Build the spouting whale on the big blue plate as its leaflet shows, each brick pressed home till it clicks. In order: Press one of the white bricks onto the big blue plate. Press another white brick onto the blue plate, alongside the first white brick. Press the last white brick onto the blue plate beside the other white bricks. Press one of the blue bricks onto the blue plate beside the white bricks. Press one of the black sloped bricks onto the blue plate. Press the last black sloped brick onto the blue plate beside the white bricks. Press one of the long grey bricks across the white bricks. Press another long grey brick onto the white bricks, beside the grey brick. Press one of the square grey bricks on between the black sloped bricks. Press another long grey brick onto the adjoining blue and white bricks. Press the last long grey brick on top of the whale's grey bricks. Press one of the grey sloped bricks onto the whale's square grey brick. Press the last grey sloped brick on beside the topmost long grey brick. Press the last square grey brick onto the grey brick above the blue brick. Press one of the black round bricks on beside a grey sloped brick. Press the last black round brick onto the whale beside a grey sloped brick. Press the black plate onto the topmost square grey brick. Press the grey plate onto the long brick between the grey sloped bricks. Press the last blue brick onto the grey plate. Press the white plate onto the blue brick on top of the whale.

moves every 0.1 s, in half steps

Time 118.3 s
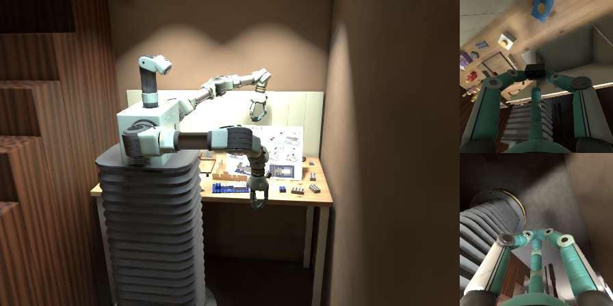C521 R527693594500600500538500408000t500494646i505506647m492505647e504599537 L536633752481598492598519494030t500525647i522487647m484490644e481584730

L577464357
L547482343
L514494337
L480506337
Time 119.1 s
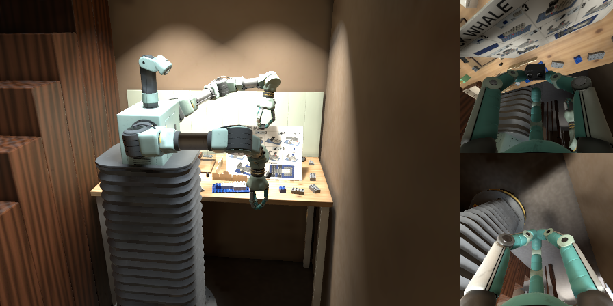C521 R527693594500600500538500408000t500494646i505506647m492505647e504599537 L538633702481598493598519494030t500525647i522487647m484490644e483586729

L444570358e520548494
L477600386
L509626414
L527648439
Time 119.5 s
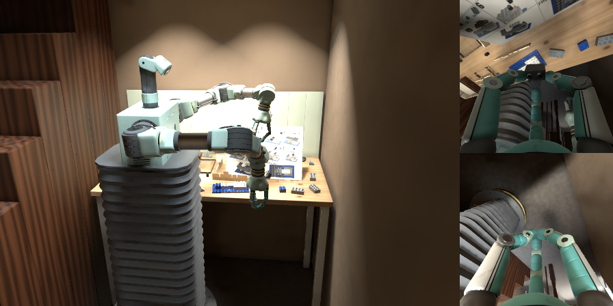C521 R527693594500600500538500408000t500494646i505506647m492505647e504599537 L533647682481598493598519494030t500525647i522487647m484490644e487594728

L528656449
L513648451
L499632451
L488604455
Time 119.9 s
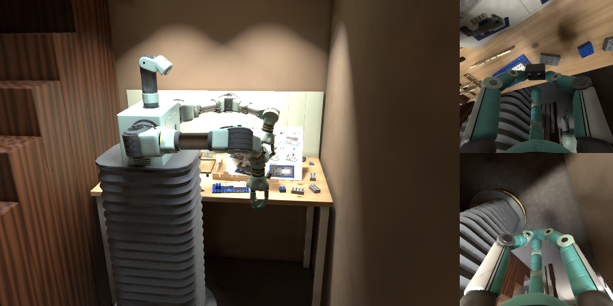C521 R527693594500600500538500408000t500494646i505506647m492505647e504599537 L537672674480598492598519494030t500525647i522487647m484490644e493607723

L487578462
L490548476
hold
hold
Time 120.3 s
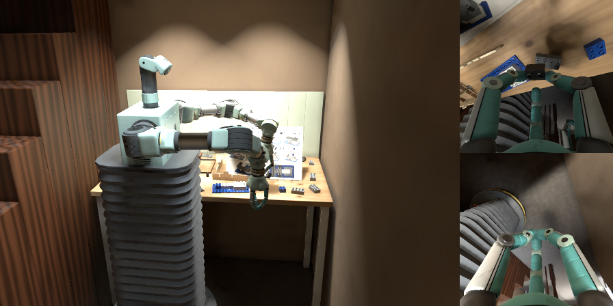C521 R527693594500600500538500408000t500494646i505506647m492505647e504599537 L535683670481598492598519494030t500525647i522487647m484490644e494613721

L496498497
hold
hold
B498498504
B491490516
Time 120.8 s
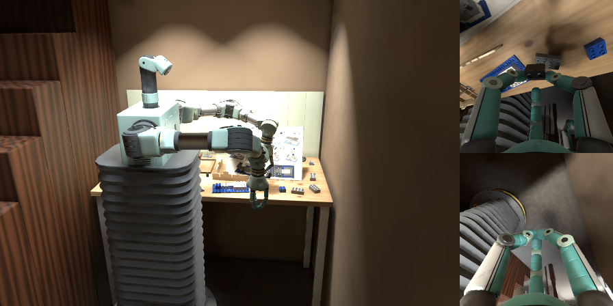C521 R527693594500600500539500408000t500494646i505506647m492505647e504599537 L535683670481598492598519494030t500525647i522487647m484490644e494613721

B481478535
B473467552
B468461562
B467459564
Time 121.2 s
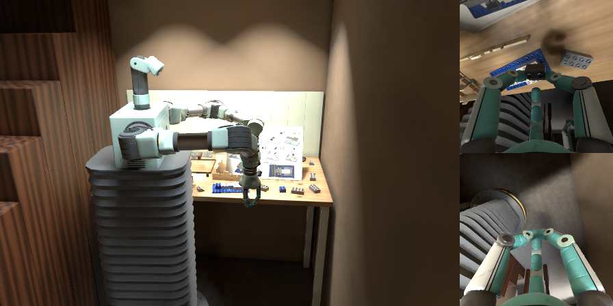C521 R516693599500600500550500413000t500494646i505506647m492505647e502598538 L515683675482598489598519507030t500525647i522487647m484490644e467613720

B469463558
B476472545
B487485526
hold
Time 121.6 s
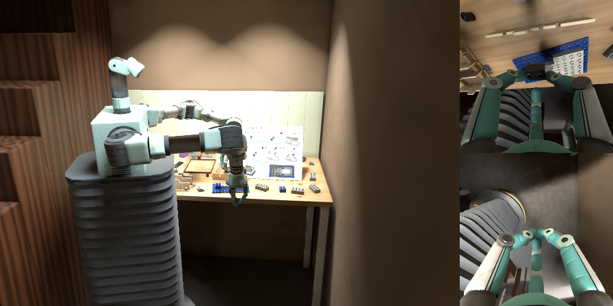C521 R504692601500600500561500421000t500494646i505506647m492505647e499599541 L493682676484598487596518520030t500525647i522487647m484490644e441613715

hold
hold
L493494499500500500500
hold
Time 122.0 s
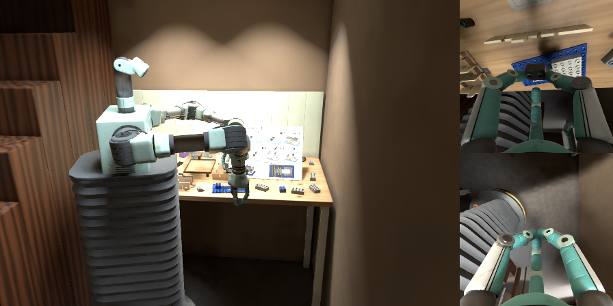C521 R506693603500600500561500421000t500494646i505506647m492505647e499599541 L495684678483598487596519520030t500525647i522487647m484490644e441613716

hold
hold
hold
hold
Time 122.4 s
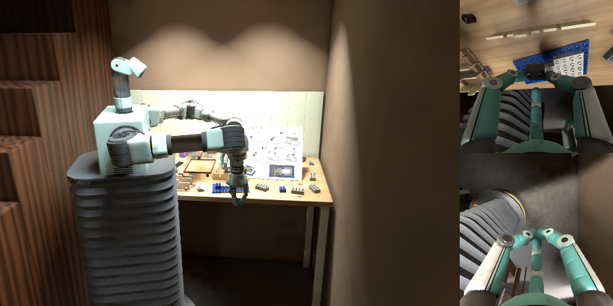C521 R505693602500600500561500421000t500494646i505506647m492505647e499599541 L494683677483598487596519520030t500525647i522487647m484490644e441613715

hold
hold
hold
hold
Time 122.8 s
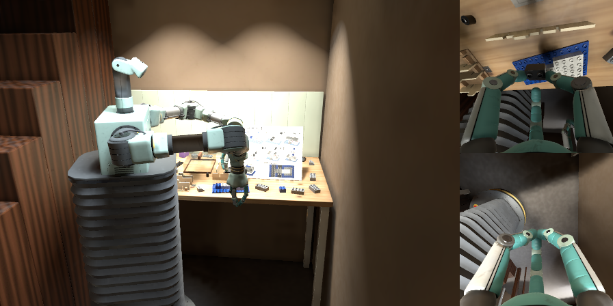C521 R505693602500600500561500421000t500494646i505506647m492505647e499599541 L494683677483598487596519520030t500525647i522487647m484490644e441613716

L496506500500526500500
L493518504500554500500
L492520502500588500500
L496516500502608499500
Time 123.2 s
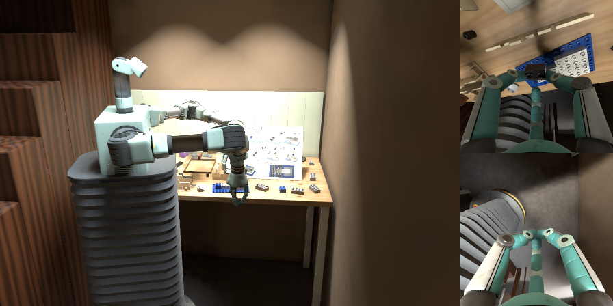C521 R505693602500600500561500421000t500494646i505506647m492505647e499599541 L493685678481598490598519504030t500525647i522487647m484490644e443613714

L498508496502620499500
L497506495502624499500
L497504495500626500500
L495506496500626500500
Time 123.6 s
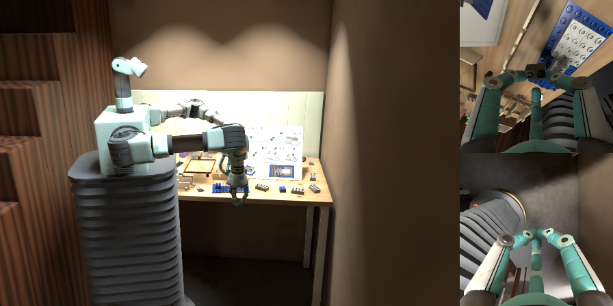C521 R505693602500600500561500421000t500494646i505506647m492505647e499599541 L493687678480598505574519436030t500525647i522487647m484490644e448609711

L496506497500626500500
L495506496500626500500
L495504496500626500500
L495504496500626500500
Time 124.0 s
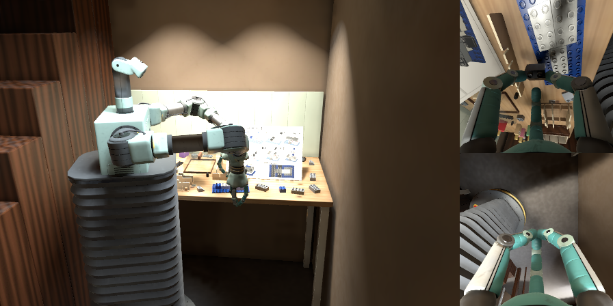C521 R505693602500600500561500421000t500494646i505506647m492505647e499599541 L493689678488598517515519403030t500525647i522487647m484490644e449605710

L496504497500626500500
L496506497502626499500
L496506497502626499500
L495508498500622500500
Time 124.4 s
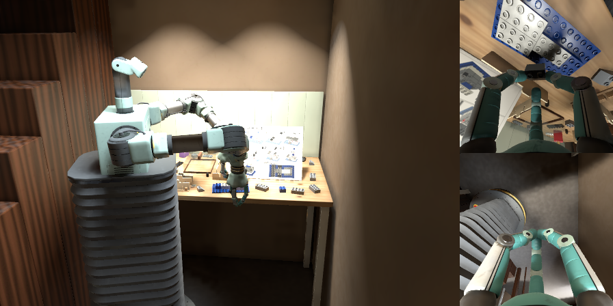C521 R505693602500600500561500421000t500494646i505506647m492505647e499599541 L493690678503598521448519417030t500525647i522487647m484490644e447602712

L495510498500610500500
L496514500500594500500
L496512497500566500500
L497506499500540500500
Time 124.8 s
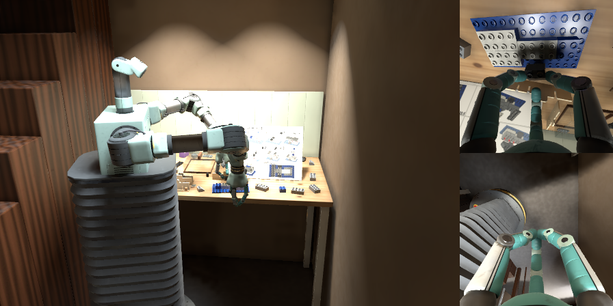C521 R505693602500600500561500421000t500494646i505506647m492505647e499599541 L493692678513598516411519458030t500525647i522487647m484490644e443601714

hold
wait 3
Rt500502498
hold
hold
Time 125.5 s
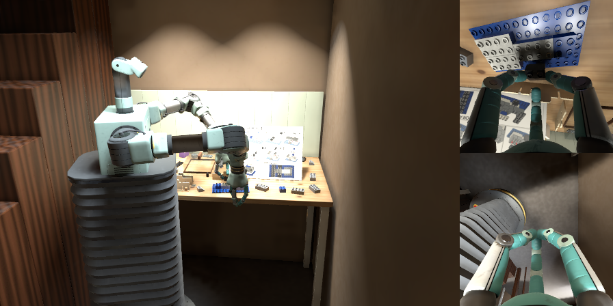C521 R505693602500600500561500421000t500493646i505505647m492505647e499599541 L493693678514598515408519464030t500525647i522487647m484490644e443601715

hold
Rt500503499
hold
L499498498
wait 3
L499502498500498500500
L499508498500494500500
L499514498
L499520498
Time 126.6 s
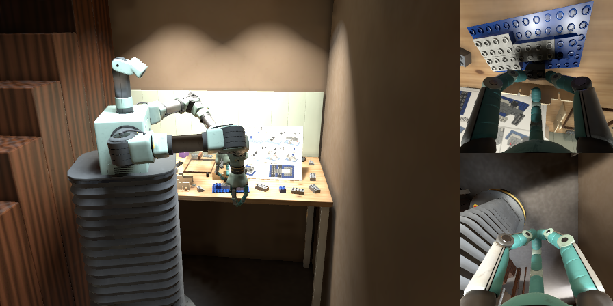C521 R505693602500600500561500421000t500493646i505505647m492505647e499599541 L493694678514598515409519462030t500525647i522487647m484490644e443602715

L496520497
L496520497
L498516496
L498512496
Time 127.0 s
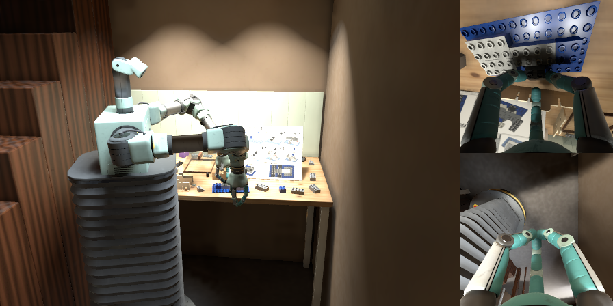C521 R505693602500600500561500421000t500493646i505505647m492505647e499599541 L493698678514598515409519462030t500525647i522487647m484490644e444604714

L499508494
L499506494
L497504495
L495500496
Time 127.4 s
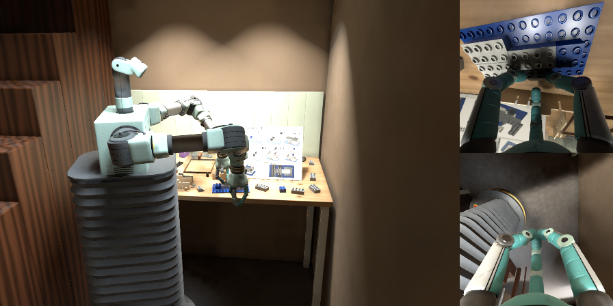C521 R505693602500600500561500421000t500493646i505505647m492505647e499599541 L493700678514598515409519462030t500525647i522487647m484490644e445605714

L494498497
L494498497
L496498497
L501498497
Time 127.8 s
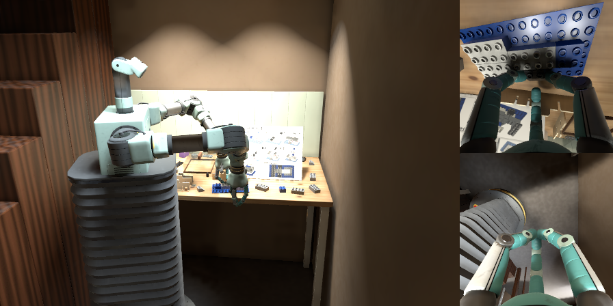C521 R506693602500600500561500421000t500493646i505505647m492505647e499599541 L493700677514598515409519462030t500524647i522486647m484490644e445605714

L504498498
L505498497
L503498496
L498498496
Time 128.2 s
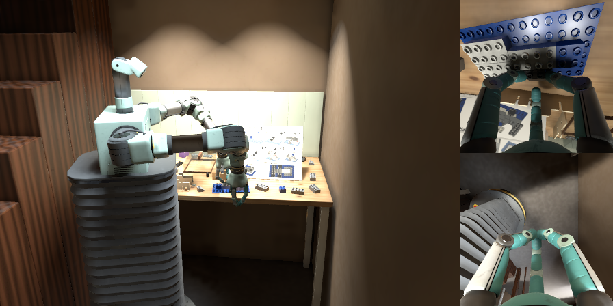C521 R505693602500600500561500421000t500493646i505505647m492505647e499599541 L493700677514598515409519462030t500524647i522486647m484490644e445605713

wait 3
Lt500498499i498504499
L497496499t500501500i500501500
L497494499t500502500i501499500m499499500
L497492499t500503500i502499500m497498500
L497484499i502499500
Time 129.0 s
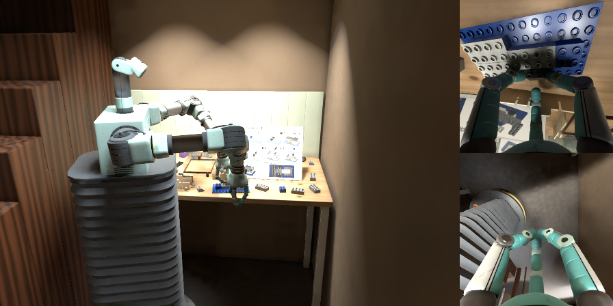C521 R505693602500600500561500421000t500493646i505505647m492505647e499599541 L493699677514598515409519462033t500527647i523485647m483490644e445605714

L499474498
L498464496i500501500m497498501
L498462496m496498502
L498470496i500501500m496498502
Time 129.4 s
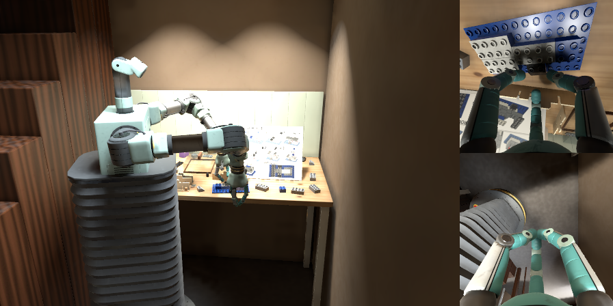C521 R505693602500600500561500421000t500493646i505505647m492505647e499599541 L493695677514598515409519462037t500528647i524485647m479488645e444603714

Lm497499501
Lm498499501
Lm498499500
hold
hold
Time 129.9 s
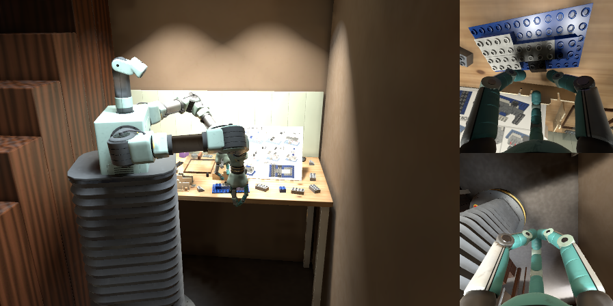C521 R506693602500600500561500421000t500493646i505505647m492505647e499599541 L493693677514598515409519462040t500528646i524486647m476486646e444602714

L498498496498500501500t500495500i495503500m504502500
L499498494496500505500m504502500
L499500494494500505500t500495500i495503500m504502500
L499500494492500506500t500495500i495503500m504503500
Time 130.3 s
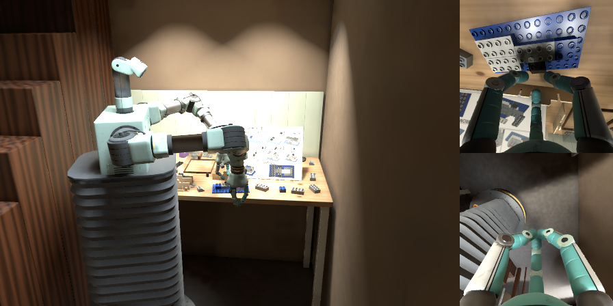C521 R505693602500600500561500421000t500493646i505505647m492505647e499599541 L493693677512598513409516462031t500523646i520488647m479488646e444602714

L498500492492500506500t500495500i495503500m504503500
L498500492492500506500t500495500i495503499m504502500
L500500491492500506500t500495500i495503499m504502500
L500500491492500506500t500495500i495503500m504502500
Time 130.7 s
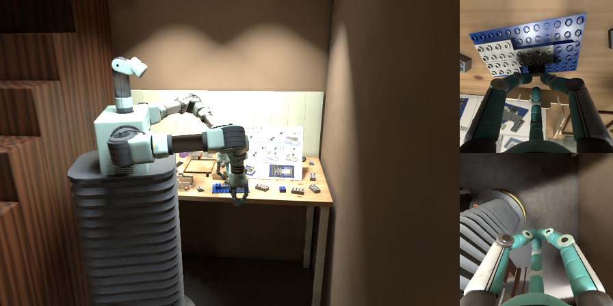C521 R505693602500600500561500421000t500493646i505505647m492505647e499599541 L493694676508599508409511461017t500516647i513492646m484491647e444602714

L500498491492500506500t500495500m504503500
L499498494493500508500t500495500i496503500m504503500
L499498494493500508500t500495500i495503500m504503500
L498500492493500508500t500495500i495503500m504502500
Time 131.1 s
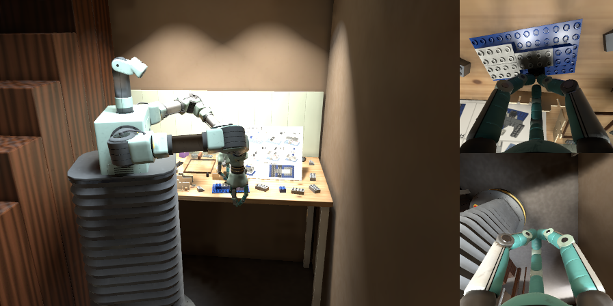C521 R505693602500600500561500421000t500493646i505505647m492505647e499599541 L493694675504600504408505461005t500509647i509495647m489494647e444603714

L500500491492500506500t500495500i495503500m505502500
L498500492494500505500t500495500i496503500m505502500
L499506494m505503500
L498512496t500497499i496503498m502502499
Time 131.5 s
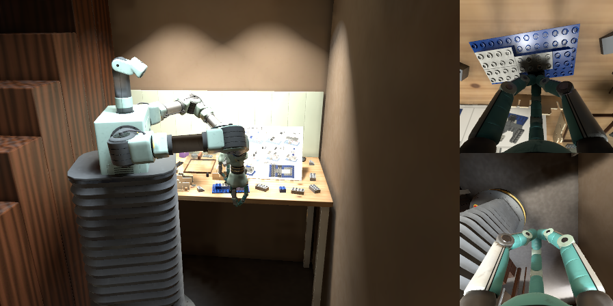C521 R505693602500600500561500421000t500493646i505505647m492505647e499599541 L493695674501600501408501460000t500507648i507496648m492495648e445604714

L498516496498500501500t500494497i493505496m506504497
L497520499m505503497
L497524499t500484491i481512486m518511487
Rt500503499 L496528500t500475483i470519473m530517474
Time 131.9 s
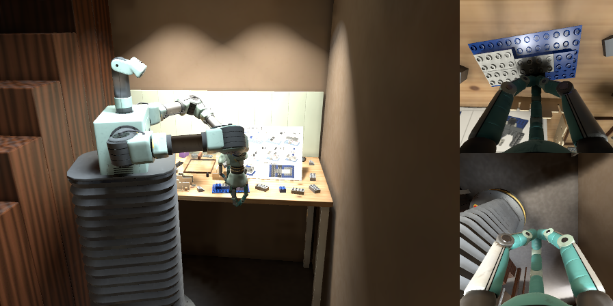C521 R505693602500600500561500421000t500493646i505505647m492505647e499599541 L494697673501600500408501460000t500505647i505496647m493496647e445605713

L496528500t500470478i465521465m535520467
L496530502
Li467521468m534519468
L493526504
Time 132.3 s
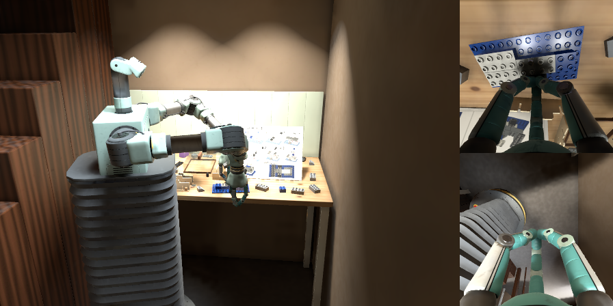C521 R505693602500600500561500421000t500494646i505505647m492505647e499599541 L494697673501600500408501460000t500505646i503497645m494497646e445605713

L493516504
L492502502
L492486502
L492470502
L494468501i466521467
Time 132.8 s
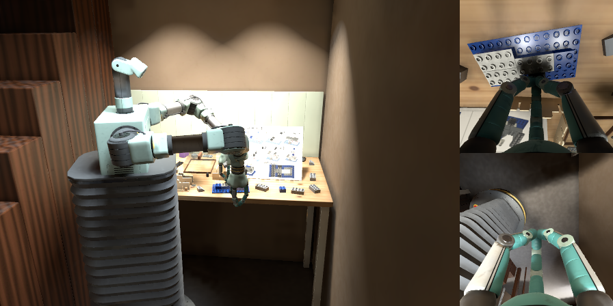C521 R506693602500600500561500421000t500494646i505505647m492505647e499599541 L494696674500600500408500460000t500504646i504496646m494496646e445604714

hold
hold
Li466522466
hold
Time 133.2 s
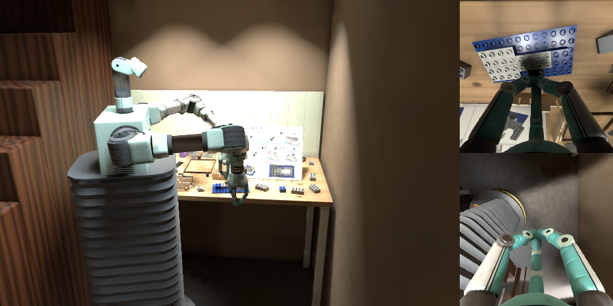C521 R505693602500600500561500421000t500494646i505505647m492505647e499599541 L493693674500600500408500460000t500504646i504496647m494496646e444603714

hold
Lt500474481i469520470m531518471
R496492497 L496492497t500480487i475516479m525514480
R495466491 L493466499t500486491i482511486m517509487
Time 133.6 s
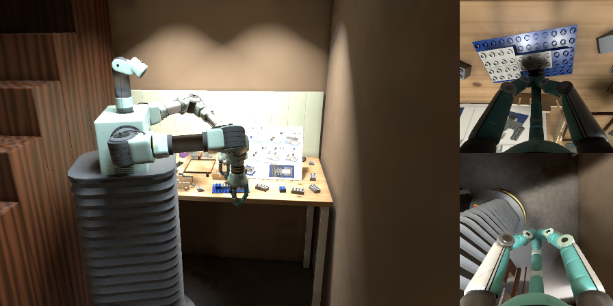C521 R505693602500600500561500421000t500494646i505505647m492505647e499599541 L493693674500600500408500460000t500505646i504496647m494496646e444603714

R496434479500502500500 L486436503500496500500t500493495i490506493m509505494
R494410445500506500500 L461410516500488500500t500498498i496502498m503501498
R490404406500508500500 L427402529500480500500t500498498i496502498m503502498
R485422366500512500500 L391418546502470499500
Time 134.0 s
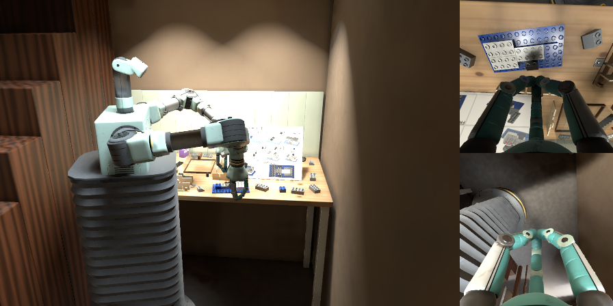C521 R505681596500600500559500420000t500494646i505505647m492505647e498589533 L489682676500600500410500456000t500507646i505495647m492496647e437597718

R481444343500514500500 L367440556502464499500t500497498
R480468328500518500500 L355464564501458502500
R481484325500520500500 L352478570501454502500
R483494324500520500500 L355478577499450503500
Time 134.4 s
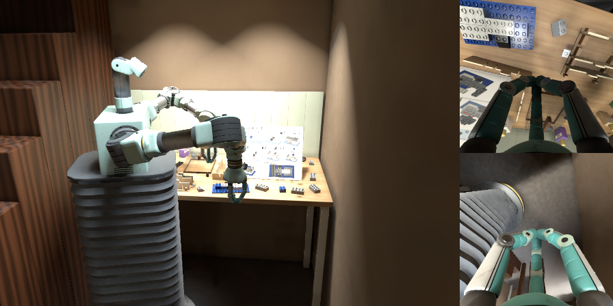C521 R502674569500600500552500414000t500494646i505505647m492505647e494583507 L467674686501600500422501437000t500507646i505495647m492496647e412597728

R481498325500522500500 L362468581500448500500
R480498323498522501500e420518337 L373452589500446500500
R480498323498524501500e404534338 L382436595501444502500
R480498323498524501500e390552341 L397422601501444502500
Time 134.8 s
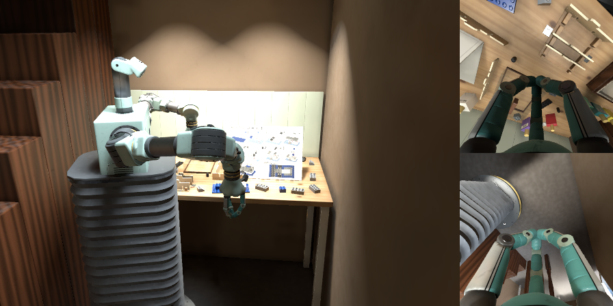C521 R500674541500600500541500409000t500494646i505505647m492505647e481585479 L445668701501600500444501417000t500507646i505495647m492496647e380607729

R480500323498524501500e376556353 L410410605501442502500e397548475
R474498324500524500500e362560364 L424400609501444502500e422514480
R464496327500524500500e350556380 L433392609501444502500e443480485
R449490333500524500500e339556394 L440386610499448503500e460446492
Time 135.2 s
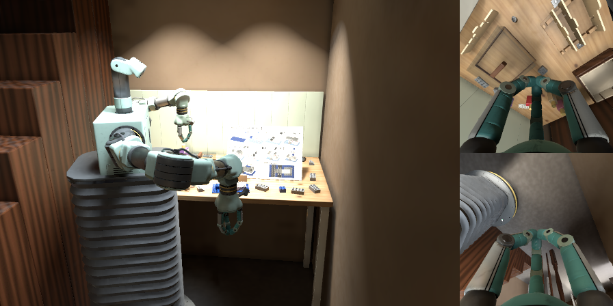C521 R497674516500600501530501405000t500494646i505505647m492505647e459594456 L433655716501600500469500405000t500507646i505495647m492496647e364613725

R434484338498524501500e330560412 L444384610501452502500e469424492
R415480350498524501500 L451384609501456502500
R401476362498524501500 L453388605501460502500
R385470377498522501500e317574464 L459396598500466500500e489400488
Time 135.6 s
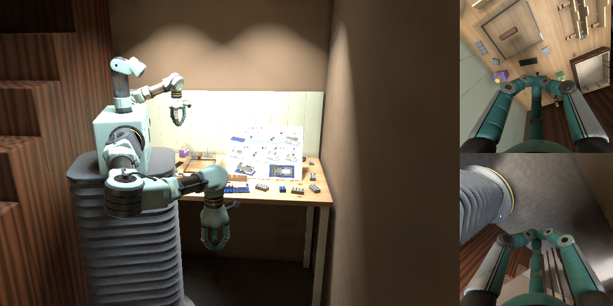C521 R486672490500600501517501401000t500494646i505505647m492505647e430604442 L424637733500600500496500400000t500507646i505495647m492496647e359601724

R373466390498520501500 L462410587500474500500e489392483
R361464401498518501500 L470444568503484501500e489410483
R354462409498518501500 L479476547503490501500e494442488
R359464420498514501500 L490502523e497478495
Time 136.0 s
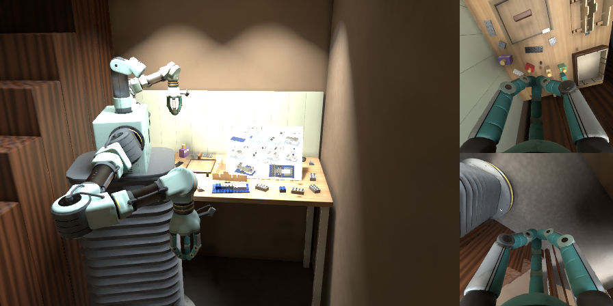C521 R466666472500600501506501400000t500494646i505505647m492505647e399615441 L418624747500600500510500401000t500507646i505495647m492496647e357587721

R374468430498512501500
R406488450498508501500
R440512466
R470520482
